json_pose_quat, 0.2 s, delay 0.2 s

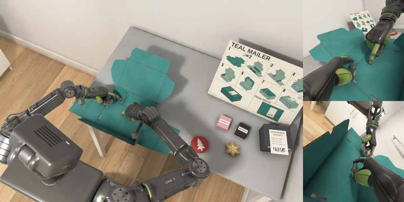R 462 -47 812, 21 -1 -98, 13 99 1, 0, tips 33 78 94, 29 112 121, 6 40 64, -10 38 59, -22 38 55. L 470 105 810, -6 -45 -89, -85 49 -19, 0, tips 32 -78 95, 30 -111 121, 5 -40 64, -10 -37 59, -22 -37 55. Base. Camera -74 -373 2136, 44 20 -88, 43 -90 1
{"right": {"position": [0.462, -0.047, 0.812], "rotation": [0.104, 0.065, 0.992, -0.001], "gripper": 0.000, "thumb": [0.033, 0.078, 0.094], "index": [0.029, 0.112, 0.121], "middle": [0.006, 0.040, 0.064], "ring": [-0.010, 0.038, 0.059], "little": [-0.022, 0.038, 0.055]}, "left": {"position": [0.470, 0.105, 0.810], "rotation": [0.139, 0.468, -0.852, 0.187], "gripper": 0.000, "thumb": [0.032, -0.078, 0.095], "index": [0.030, -0.111, 0.121], "middle": [0.005, -0.040, 0.064], "ring": [-0.010, -0.037, 0.059], "little": [-0.022, -0.037, 0.055]}, "base": [0.000, 0.000, 0.000]}

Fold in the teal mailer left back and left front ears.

{"right": {"position": [0.460, -0.050, 0.802], "rotation": [0.101, 0.062, 0.993, -0.027], "index": [0.032, 0.102, 0.124], "ring": [-0.009, 0.037, 0.060], "little": [-0.021, 0.038, 0.055]}, "left": {"position": [0.463, 0.117, 0.820], "rotation": [0.148, 0.445, -0.867, 0.171], "thumb": [0.032, -0.078, 0.094], "index": [0.029, -0.111, 0.121], "middle": [0.005, -0.040, 0.065]}}
